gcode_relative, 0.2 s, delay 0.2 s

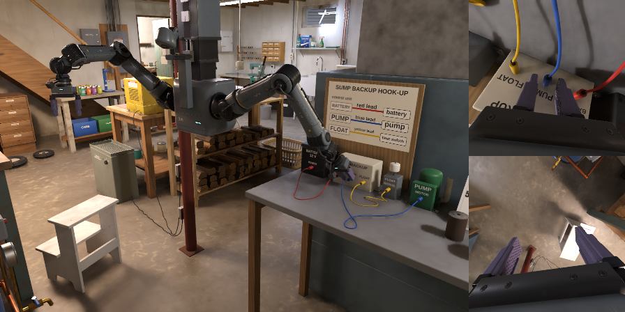R 581 -264 358, 5 4 -100, 69 -72 0, 94. L -237 713 59, -64 22 -74, -6 -97 -24, 33. Base. Camera 1191 1329 653, -69 -65 -31, -68 73 -1

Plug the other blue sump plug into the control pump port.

T2 G91 G1 X22.7 Y-5.9 Z20.6 A-0.1 B-0.1 C-0.1 S72.6
